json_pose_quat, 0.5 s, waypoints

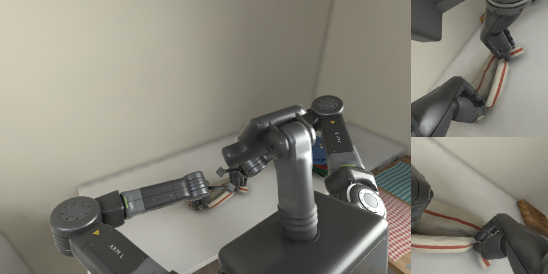R 478 -172 15, 0 0 -100, 94 -33 0, 0, tips 15 39 125, 21 51 126, 4 50 125, -12 47 122, -28 49 109. L 478 -25 16, 3 -2 -100, -82 57 -4, 0, tips 15 -37 125, 22 -50 126, 4 -49 126, -12 -47 122, -27 -48 109. Base. Camera -58 285 675, 73 -45 -51, -55 -84 -5
{"right": {"position": [0.478, -0.172, 0.015], "rotation": [0.002, 0.815, 0.579, 0.001], "gripper": 0.000, "thumb": [0.015, 0.039, 0.125], "index": [0.021, 0.051, 0.126], "middle": [0.004, 0.050, 0.125], "ring": [-0.012, 0.047, 0.122], "little": [-0.028, 0.049, 0.109]}, "left": {"position": [0.478, -0.025, 0.016], "rotation": [0.010, -0.465, 0.885, -0.015], "gripper": 0.000, "thumb": [0.015, -0.037, 0.125], "index": [0.022, -0.050, 0.126], "middle": [0.004, -0.049, 0.126], "ring": [-0.012, -0.047, 0.122], "little": [-0.027, -0.048, 0.109]}, "base": [0.000, 0.000, 0.000]}

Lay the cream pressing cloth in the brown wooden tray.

{"right": {"position": [0.479, -0.174, 0.023], "rotation": [0.008, 0.815, 0.579, 0.004], "thumb": [0.020, 0.077, 0.104], "index": [0.019, 0.031, 0.115], "middle": [0.005, 0.040, 0.120], "ring": [-0.012, 0.046, 0.122], "little": [-0.027, 0.050, 0.109]}, "left": {"position": [0.479, -0.024, 0.025], "rotation": [0.003, -0.469, 0.883, -0.009], "thumb": [0.020, -0.077, 0.105], "index": [0.018, -0.028, 0.114], "middle": [0.005, -0.038, 0.120], "ring": [-0.012, -0.048, 0.122], "little": [-0.027, -0.049, 0.109]}}
